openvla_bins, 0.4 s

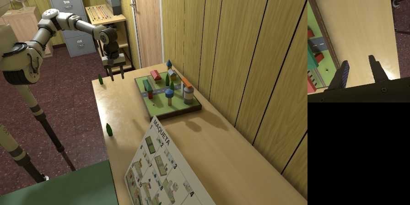R -194 -135 1047, 7 78 62, -96 23 -17, 44. Base. Camera 686, -8 -78 -62

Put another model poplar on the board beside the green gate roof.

128 128 128 128 128 128 103 69 136 128
